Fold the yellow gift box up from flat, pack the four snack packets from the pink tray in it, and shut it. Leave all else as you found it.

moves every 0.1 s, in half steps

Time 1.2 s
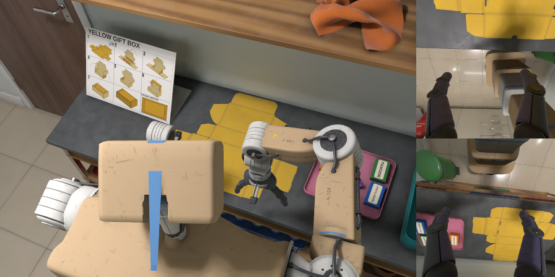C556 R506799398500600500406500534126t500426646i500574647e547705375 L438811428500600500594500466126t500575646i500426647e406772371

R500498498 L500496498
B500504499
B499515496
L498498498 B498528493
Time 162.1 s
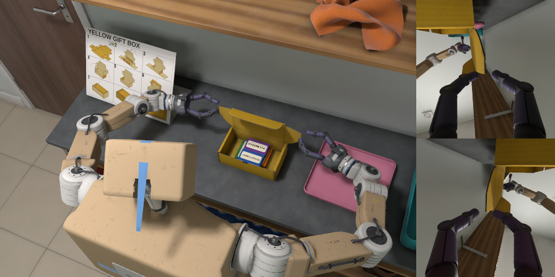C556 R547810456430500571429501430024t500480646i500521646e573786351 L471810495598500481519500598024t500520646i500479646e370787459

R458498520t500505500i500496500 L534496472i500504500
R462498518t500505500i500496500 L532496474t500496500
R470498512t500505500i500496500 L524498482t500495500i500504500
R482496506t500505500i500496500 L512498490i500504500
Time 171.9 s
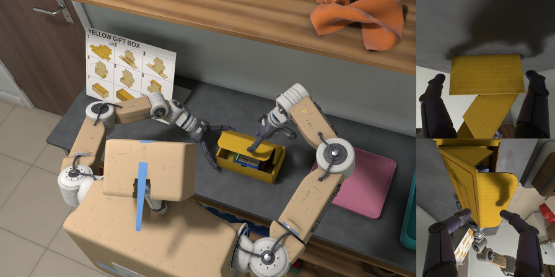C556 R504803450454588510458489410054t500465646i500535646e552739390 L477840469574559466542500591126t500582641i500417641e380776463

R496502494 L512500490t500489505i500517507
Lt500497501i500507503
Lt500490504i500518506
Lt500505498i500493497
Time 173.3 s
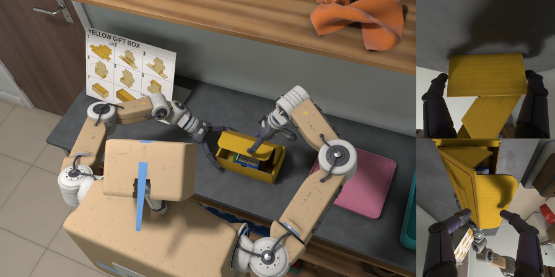C556 R504803450454588511458490410054t500465646i500535646e553740389 L478840468574559467541500591126t500581642i500420643e381776463

R494508498 Lt500490503
R494508498502500498500 Lt500506498
R494516494514500494500 L502498496t500504499i500510503
R492524488526500488500 Lt500498501i500516504
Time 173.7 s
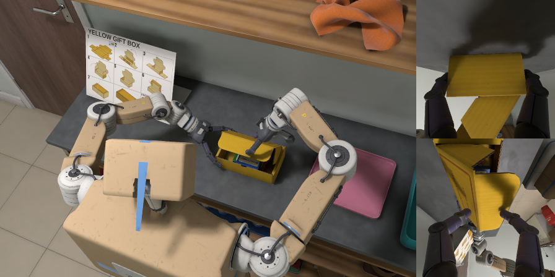C556 R502806450455588514458494409054t500465646i500535646e555742388 L478840468574559466541500591126t500577644i500429646e381776463

R494528486534500484500 Lt500490504i500517504
R496530490536500484500 L500496498i500513503
R500534498528500488500 Lt500485506i500516502
R504538504518500494500 Lt500487505i500517502
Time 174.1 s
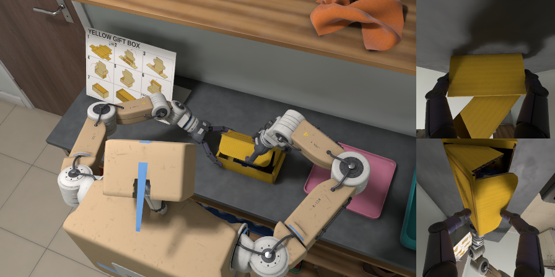C556 R502813449465587534459519411055t500465646i500536646e561747383 L478840468574559467541500591125t500575645i500433647e381776463

R506536508 Lt500488504
R504534508502500500500 Lt500489504
R504528506496500500500i500498500
R502524504496500502500i500497501
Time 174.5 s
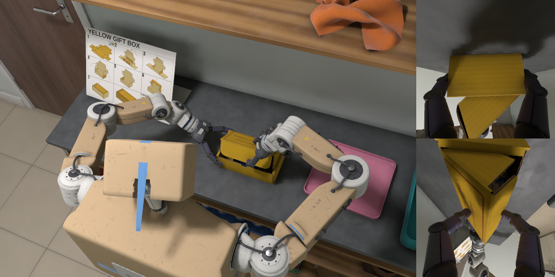C556 R503820451465587536459520411056t500464646i500537646e561752384 L479840468574559467541500591125t500575645i500433646e381776463

R500520500t500503500i500495500
R498520494t500506499i500489499
R496522490i500488498
R496522488
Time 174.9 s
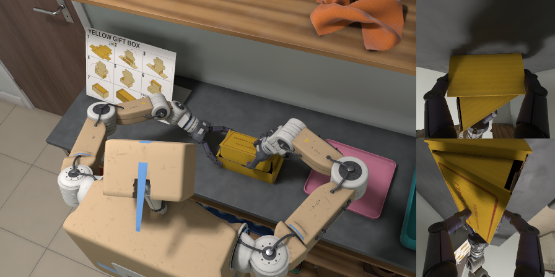C556 R503824451464586536459520411055t500466645i500537647e561755384 L479840468574559467541500591125t500575645i500433646e381777463

R498514490
hold
Ri500492499
R500504496
R498504496496500500500t500504500i500494499
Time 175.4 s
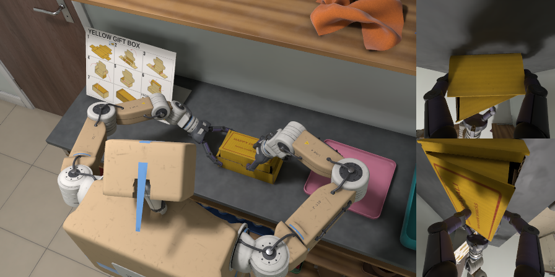C556 R502826450465586536459521411055t500465645i500536646e562756384 L479840468574559467541500591125t500575645i500433646e381777463

R496504490492500502500t500501500i500498500
R494504484490500504500t500499500i500501500
R492504480488500504500t500499500i500502500
R492502478486500506500
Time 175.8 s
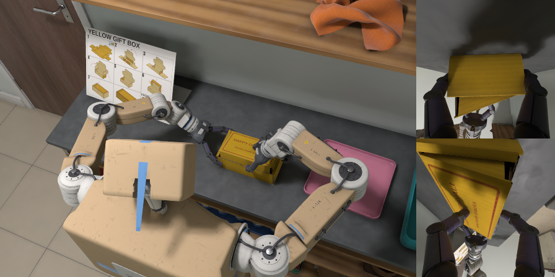C556 R502826448463587533459516410059t500461646i500536646e562755384 L479840468574559467541500591125t500574646i500433646e381776463

R492504482478500510500
R494506484472500512500t500505500
R494508488470498514500
R494514488472498512500t500508499
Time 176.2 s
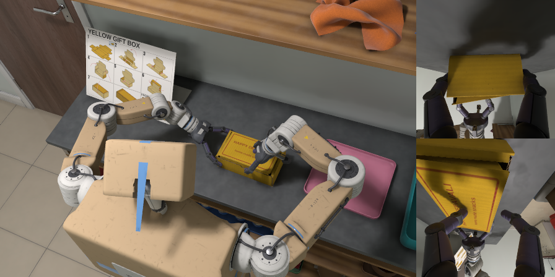C556 R501827445457588519458499409062t500459646i500537646e559756386 L479840468574559467541500591125t500573646i500432646e381776463

R494510490480500508500t500507499
Rt500506499
Rt500505500
hold
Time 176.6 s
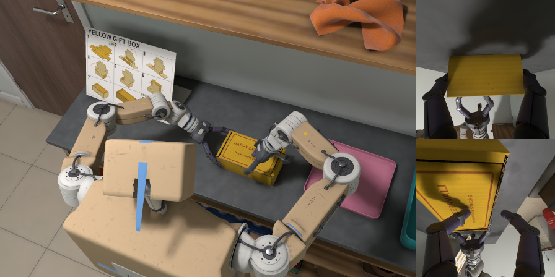C556 R500828445454588513458491410057t500463645i500537646e557756388 L479840468574559467541500591125t500573646i500431646e381776463

R498502494t500498501i500506500 Lt500493502i500515503
R498490494t500485501i500516500 Lt500498501i500505501
R500476492t500481501 L498496498t500501500i500499500
R504462484t500482500 L496496498t500503499i500497500
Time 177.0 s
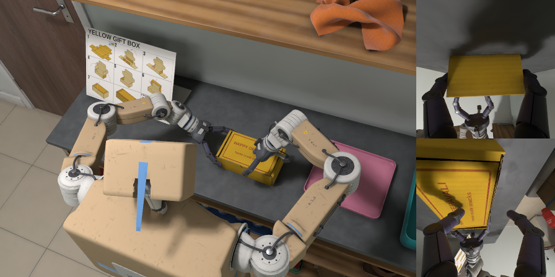C556 R500826444454588512458490410080t500452646i500549647e558755388 L479840468574559467541500591126t500575646i500430645e381776463

R512456474t500494500 L492496500t500504498i500495500
R520452462e528470472 L476492506500502502500t500514491i500484494
R526454454t500502500 L458488514500504502500t500511493i500487495
R528456452 L438482526t500505497i500492496
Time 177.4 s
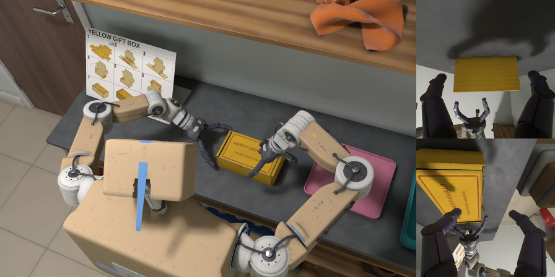C556 R505816436454588512458490410090t500446646i500553646e563749382 L473838470573559465543500590126t500587639i500416641e378775463

R528456452 L422480534t500498501
R528456450 L410478538i500501500
R526460454 L414478536
R516474470 L448486522
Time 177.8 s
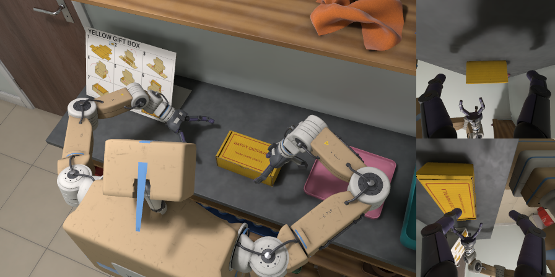C556 R510809428454588512458490410090t500446646i500553646e569746372 L457835478573559466543500590126t500584640i500417641e367770463

L480492508
hold
L500498498
hold
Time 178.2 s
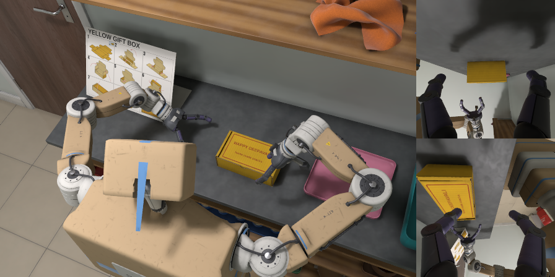C556 R511808427454588511458490410090t500446646i500553646e570745371 L454834479573559465543500590126t500584640i500417641e366769463

hold
hold
hold
hold
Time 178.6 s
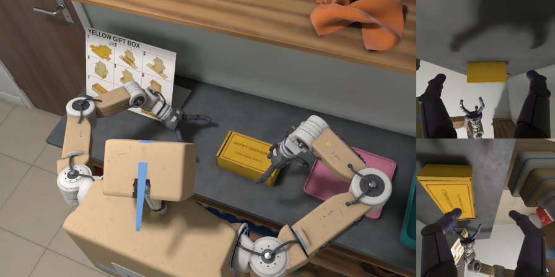C556 R511808427454588511458489410090t500446646i500553646e570745371 L454834479573559465543500590126t500584640i500417641e366769463

hold
hold
hold
hold
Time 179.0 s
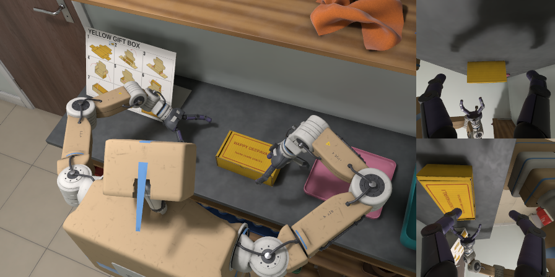C556 R511808427454588511458489410090t500446646i500553646e570745371 L454834479573559465543500590126t500584640i500417641e366769463

done
